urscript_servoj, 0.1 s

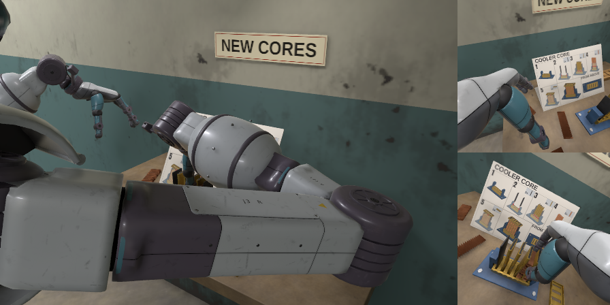R joints 100 42 -75 129 42 -89 85, 641 -29 158, 4 13 -99, 100 -3 3, 23, tips 21 28 153, 22 89 155, 9 55 83. L joints 55 61 -6 119 73 -78 41, 663 334 254, 0 -42 -91, -100 0 0, 119, tips 21 14 152, 30 -130 154, 6 -130 154. Torso joints 415. Base. Camera -34 -603 612, 76 53 -38, 57 -82 -1
servoj([1.7420, 0.7319, -1.3110, 2.2492, 0.7286, -1.5575, 1.4802]) # right
rq_move(206) # right
set_thumb([0.021, 0.028, 0.153]) # right
set_index([0.022, 0.089, 0.155]) # right
set_middle([0.009, 0.055, 0.083]) # right
servoj([0.9631, 1.0690, -0.1015, 2.0845, 1.2791, -1.3612, 0.7211]) # left
rq_move(0) # left
set_thumb([0.021, 0.014, 0.152]) # left
set_index([0.030, -0.130, 0.154]) # left
set_middle([0.006, -0.130, 0.154]) # left
set_torso([0.415])
set_base([0.000, 0.000, 0.0000])

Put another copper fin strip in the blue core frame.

rq_move(189) # right
set_thumb([0.021, 0.023, 0.153]) # right
set_index([0.021, 0.094, 0.155]) # right
set_middle([0.009, 0.055, 0.088]) # right
set_thumb([0.021, 0.013, 0.152]) # left
